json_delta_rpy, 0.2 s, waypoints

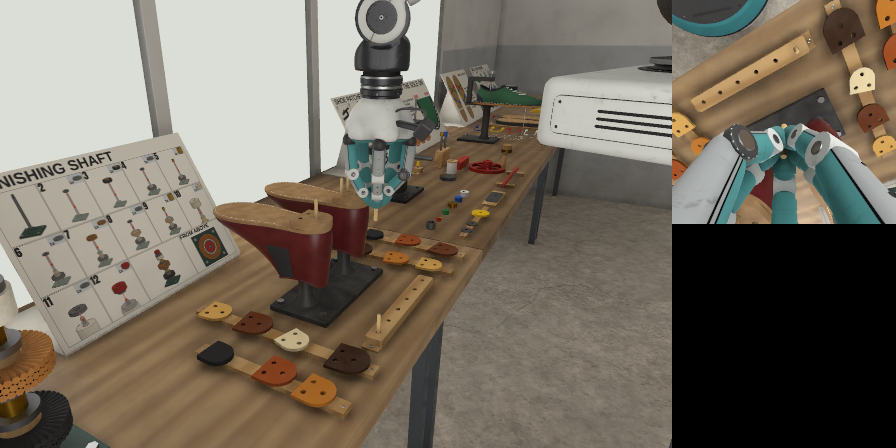R 374 267 232, 0 1 -100, 90 44 1, 3, tips 0 -8 147, 8 -2 149, 6 8 147, -6 9 148, -9 -3 148. Camera -109 771 464, 70 -61 -37, -66 -75 -1

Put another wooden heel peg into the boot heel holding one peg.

{"arm": {"position": {"x": 34.7, "y": 10.8, "z": 34.3}, "rotation": {"roll": -0.2, "pitch": 0.3, "yaw": 0.0}, "grip": 0.00, "thumb": {"thumb_x": 0.0, "thumb_y": 2.9, "thumb_z": -1.3}, "index": {"index_x": -6.2, "index_y": 1.0, "index_z": -3.5}, "middle": {"middle_x": -3.0, "middle_y": -4.0, "middle_z": -2.0}, "ring": {"ring_x": 4.0, "ring_y": -5.5, "ring_z": -3.6}, "little": {"little_x": 3.7, "little_y": 1.8, "little_z": -2.2}}}
